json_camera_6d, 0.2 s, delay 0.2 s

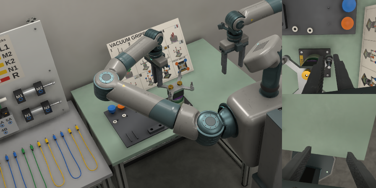R 437 -127 1829, 11 74 67, 89 -37 27, 84. L 84 -59 1868, 11 74 67, -57 -50 65, 22. Base. Camera 1355, -11 -74 -67
{"right": {"position": [0.437, -0.127, 1.829], "rotation": [-0.448, -0.563, 0.695, 0.888, -0.373, 0.270], "gripper": 0.084}, "left": {"position": [0.084, -0.059, 1.868], "rotation": [-0.815, 0.450, -0.364, -0.569, -0.504, 0.650], "gripper": 0.022}, "base": [0.000, 0.000, 0.000]}

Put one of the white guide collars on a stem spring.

{"right": {"position": [0.438, -0.127, 1.829], "rotation": [-0.448, -0.563, 0.695, 0.888, -0.374, 0.269], "gripper": 0.084}, "left": {"position": [0.045, -0.055, 1.843], "rotation": [-0.816, 0.447, -0.367, -0.569, -0.509, 0.646], "gripper": 0.030}, "base": [0.000, 0.000, 0.000]}
